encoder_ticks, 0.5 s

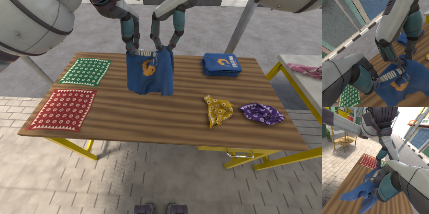R joints 125 44 -90 107 120 -62 -18, 623 -20 1152, -18 3 -98, 18 98 0, 2, tips 23 50 151, 30 73 154, 6 72 154. L joints 98 44 -55 124 62 -100 56, 642 108 1135, -8 2 -100, -98 18 8, 0, tips 23 -50 151, 29 -72 155, 6 -70 154. Torso joints 460. Base. Head 0 56. Camera 198 0 1406, 56 0 -83, 0 -100 0
3471,2551,1022,3261,3411,1344,1840,2,23,50,151,30,73,154,6,72,154,3164,2549,1417,3453,2758,914,2689,0,23,-50,151,29,-72,155,6,-70,154,460,0,0,2048,2047,2685

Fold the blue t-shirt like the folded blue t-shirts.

3458,2538,1036,3212,3480,1310,1885,0,24,69,143,29,57,148,6,65,150,3187,2530,1423,3389,2819,902,2611,0,24,-70,143,29,-53,148,6,-62,151,460,0,0,2048,2047,2685
